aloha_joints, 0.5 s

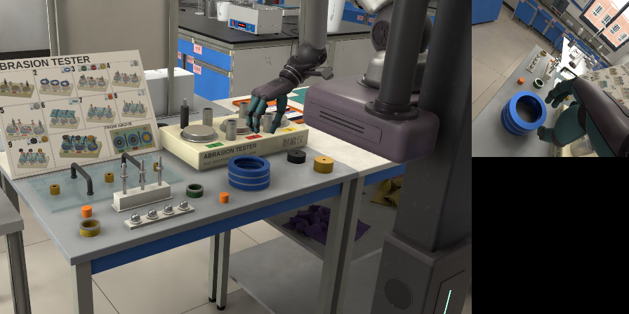R joints 3 53 -16 114 -108 -66 14, 391 46 138, -2 22 -98, 4 98 21, 42, tips 15 18 124, 24 75 125, 6 75 125, -10 40 66, -21 39 60. Torso joints 869. Base. Camera -577 876 584, 73 -56 -39, -59 -81 6
[0.058, 0.919, -0.285, 1.994, -1.878, -1.146, 0.248, 0.43, 0.015, 0.018, 0.124, 0.024, 0.075, 0.125, 0.006, 0.075, 0.125, -0.010, 0.040, 0.066, -0.021, 0.039, 0.060, 0.869, 0.000, 0.000, 0.000]

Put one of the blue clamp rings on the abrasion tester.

[0.041, 1.082, -0.256, 1.837, -2.005, -1.196, 0.143, 0.43, 0.015, 0.018, 0.124, 0.024, 0.075, 0.125, 0.006, 0.074, 0.125, -0.010, 0.040, 0.066, -0.021, 0.039, 0.059, 0.869, 0.000, 0.000, 0.000]
